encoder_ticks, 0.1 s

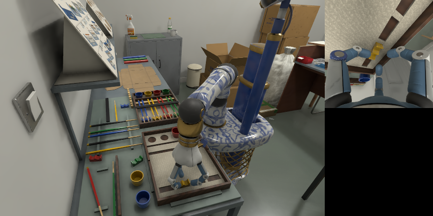R joints -63 40 -27 59 24 71 -50, 451 482 46, 11 23 -97, 0 97 23, 40, tips 0 -28 133, 24 14 133, -24 14 133. Torso joints 328. Base. Camera 610 811 569, -21 -81 -54, -97 25 0
1327,2500,1737,2724,2316,2860,1475,40,0,-28,133,24,14,133,-24,14,133,328,0,0,2048

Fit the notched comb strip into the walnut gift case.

1326,2488,1734,2738,2313,2858,1475,35,0,-23,133,20,11,133,-20,11,133,328,0,0,2048
